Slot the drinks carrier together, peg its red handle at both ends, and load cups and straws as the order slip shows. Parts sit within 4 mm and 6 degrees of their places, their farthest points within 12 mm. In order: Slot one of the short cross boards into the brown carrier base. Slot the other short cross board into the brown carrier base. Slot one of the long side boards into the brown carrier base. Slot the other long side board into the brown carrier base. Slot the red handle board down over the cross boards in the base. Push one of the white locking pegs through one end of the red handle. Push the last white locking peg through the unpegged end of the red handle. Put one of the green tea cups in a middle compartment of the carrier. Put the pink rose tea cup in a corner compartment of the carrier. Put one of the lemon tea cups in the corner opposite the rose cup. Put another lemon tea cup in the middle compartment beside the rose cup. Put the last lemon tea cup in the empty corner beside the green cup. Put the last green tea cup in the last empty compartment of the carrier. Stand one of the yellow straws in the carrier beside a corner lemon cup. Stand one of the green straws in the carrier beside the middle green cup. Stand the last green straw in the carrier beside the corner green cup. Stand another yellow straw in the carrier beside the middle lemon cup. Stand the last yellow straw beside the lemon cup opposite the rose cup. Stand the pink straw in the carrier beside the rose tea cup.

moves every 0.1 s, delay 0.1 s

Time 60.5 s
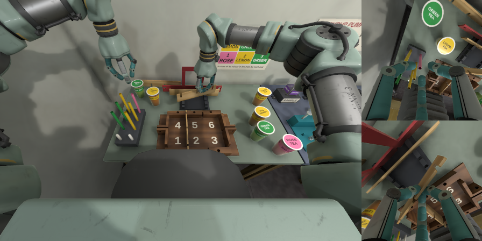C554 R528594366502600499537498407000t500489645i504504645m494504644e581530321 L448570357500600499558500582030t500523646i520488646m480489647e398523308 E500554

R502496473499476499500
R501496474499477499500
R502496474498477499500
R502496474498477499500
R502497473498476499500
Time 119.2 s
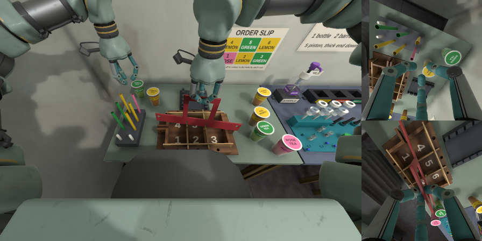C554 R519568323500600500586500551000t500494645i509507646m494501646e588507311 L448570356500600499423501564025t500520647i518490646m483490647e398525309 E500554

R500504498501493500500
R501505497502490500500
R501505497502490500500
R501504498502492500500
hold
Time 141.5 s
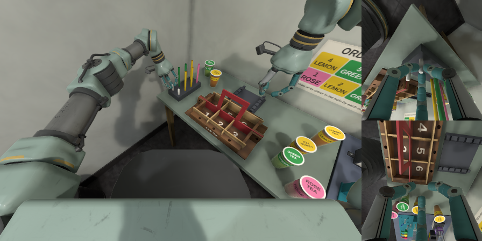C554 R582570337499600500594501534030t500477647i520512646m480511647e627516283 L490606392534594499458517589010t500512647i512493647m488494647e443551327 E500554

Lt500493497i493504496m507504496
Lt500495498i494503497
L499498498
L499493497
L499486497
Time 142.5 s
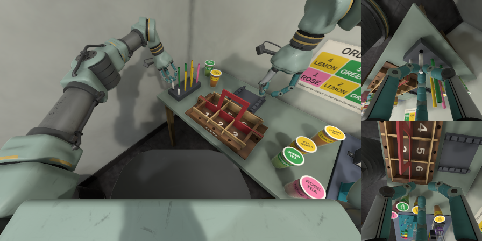C554 R582570337499600500594501534030t500477647i520512646m480511647e627516283 L490593392534594499459516590007t500510647i511493646m490494646e443543327 E500554

L504463489511510501500
L505479486515513502500m506503497
L507492484517514501500t500495497i494504497
L508500484518515502500t500494497i493504496m507504496
L508503484518515501500
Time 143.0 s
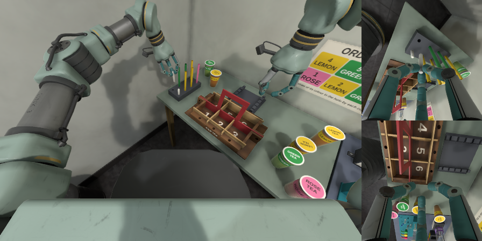C554 R582570337499600500594501534030t500477647i520512646m480511647e627516283 L493584388533594513474496597007t500510646i511493646m490494646e430540325 E500554

L508503484518516502500t500493496i491505495m508505495
L508504484518516501500m509505495e478516495
L508504484518516502500t500492496e482516496
L508504485518515502500i490506495e484516496
L508503485518515502500e483511495
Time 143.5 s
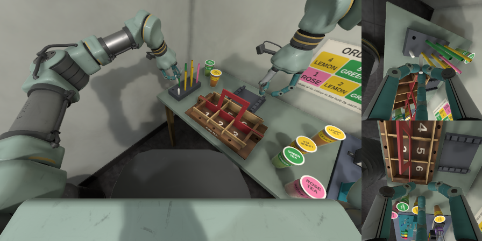C554 R582570337499600500594501534030t500477647i520512646m480511647e627516283 L496587382535589529497470595007t500510646i511493646m490494646e420545323 E500554

Re498501503 L508504485518515502500e485512495
L507505485518516502500
L508503485518516501500
L507504485518516501500
R498499500t500504500i497498500m504498500 L508504485518515502500
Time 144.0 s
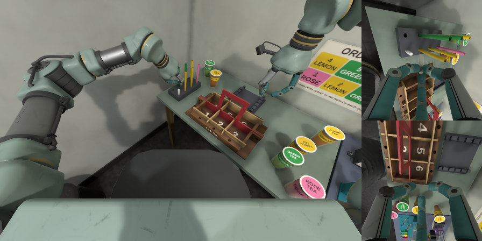C554 R582570337499600500594501533030t500477647i520512646m480511647e627516283 L500588377541580543519446582006t500510646i511493646m490494646e413550320 E500554

R496500502500502500500t500505500i496497500 L507504485518515502500
R493502507500505500500t500505500m505497500 L508504485518515502500
R487505515500511500500t500505500i496497500m505497500 L507504485518515502500
R481508523500516500500t500505500i496498500m505497500 L508505486518516502500
R475510530500521499500t500505500i496498500m505497500 L508505486518516502500
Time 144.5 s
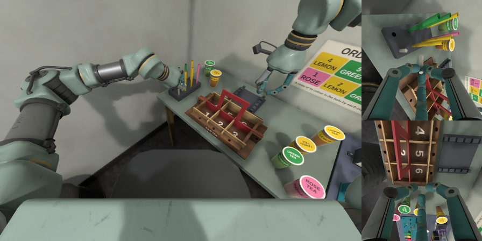C554 R579571341499600500596501527018t500483647i515509647m486508647e626517286 L504590372548570552535430562006t500510646i511493646m490494646e409554319 E500554

R473511533500524499500t500505500i496498500m505497500 L507505486518516502500
R471512535500525499500t500505500i496498500m505497500 L507504485519515501500
R471512535501525500500t500505500i496498500m505497500 L507503485519515501500
R470512534501525500500t500505500i495497500m505497500 L508504485519515501500
R470512533501525500500t500505500i495497500m505497500 L508504486518516502500
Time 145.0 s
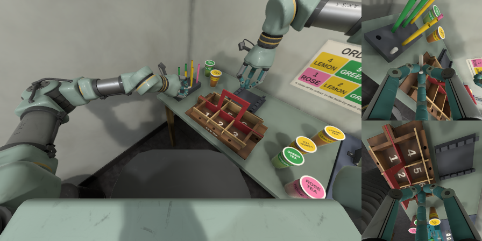C554 R567577356500600499599500489003t500491647i509505647m493504647e612519302 L508592366560555558548417529006t500510646i511493646m490494646e404562315 E500554

R468512530501525500500t500505500i495497500 L508505486518516502500e492512493
R466513526501525500500t500502499i498499499m504498498 L507505486518516502500
R462513521501525500500t500506497i494496496m507495495 L508504486518515502500
R459512516501525500500i494497497m507496496 L508506486518515502500e496523491
R455512509500525500500i493496497m507496496 L508513486517515502500e497538486
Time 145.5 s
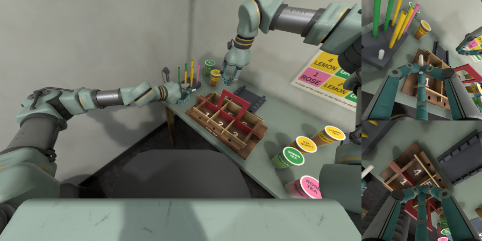C554 R554582367500600500590500457000t500493647i507504647m494504648e601522311 L511594361571544556554416498006t500510646i511493646m490494646e401566312 E500554

R453515503500524500500 L506524488516513502500e499550481
R454525498500521500500 L505536491512510501500e502556477
R460537495501518500500 L503543494508506500500e505552477
R473545495501512500500 L502539497504503500500e506544479
R486547496500507500500 L501529498e506532484
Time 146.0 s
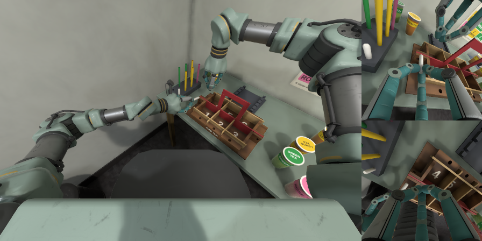C554 R535595368500600500571500430000t500493647i507504648m494504648e587531320 L514608357578535551553419474006t500510646i511493646m490494646e402589303 E500554

R496539498500503500500 L501515499e505519491
R499528498i494497496
R500517499
R500511498m506496496
R500508499i495496497
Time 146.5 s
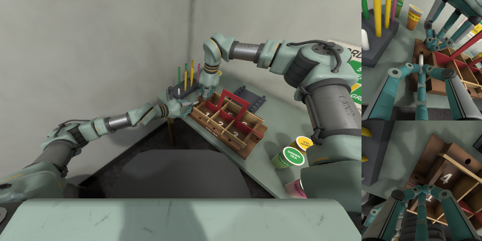C554 R533606368500600500569500428000t500493647i507504647m495504647e586539321 L514612357578535551553420473006t500510646i511493646m490494646e403593300 E500554

R501509499t500506497i493495496m507495496 L500499499
Rt500509495i489493493m511493493
Rt500510494i487492492m513491492
Rt500511495
hold
